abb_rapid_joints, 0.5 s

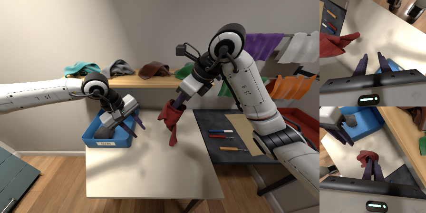R joints 68 18 -36 106 -120 115 10, 509 -71 313, 36 27 -89, 76 -64 11, 8. L joints 98 44 -96 110 -85 67 -73, 468 95 197, 16 -31 -94, -63 70 -34, 38. Torso joints 394. Base. Head 0 38. Camera 156 0 576, 79 0 -61, 0 -100 0
T_ROB_R: MoveAbsJ [67.8,18.0,-35.8,106.0,-120.1,115.2,9.6], vmax, fine, tool0;
T_ROB_R: g_MoveTo 7.9;
T_ROB_L: MoveAbsJ [97.9,43.6,-95.9,109.6,-85.5,67.3,-73.5], vmax, fine, tool0;
T_ROB_L: g_MoveTo 38.5;
Set_torso [394.1];
Set_base [0.0,0.0,0.0];
Set_head [-0.1,37.8];

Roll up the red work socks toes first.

T_ROB_R: MoveAbsJ [74.8,18.8,-40.2,99.1,-111.6,115.0,19.6], vmax, fine, tool0;
T_ROB_R: g_MoveTo 7.1;
